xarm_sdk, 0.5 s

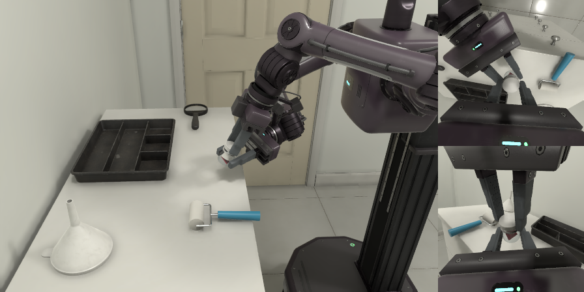R 526 258 72, 82 56 -10, 56 -77 32, 36. L 511 263 109, 42 -8 -91, -3 99 -10, 36. Camera 575 1001 530, -3 -87 -50, -100 4 0
right.set_servo_cartesian([525.9, 258.0, 72.2, 107.4, -70.5, 107.8])
right.set_gripper_position(280)
left.set_servo_cartesian([511.0, 262.6, 108.8, -173.7, 24.2, -175.8])
left.set_gripper_position(279)

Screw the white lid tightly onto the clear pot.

right.set_servo_cartesian([525.6, 258.3, 72.9, 107.4, -70.5, 107.8])
right.set_gripper_position(206)
left.set_servo_cartesian([511.8, 262.3, 107.6, -186.6, 24.5, -205.8])
left.set_gripper_position(0)
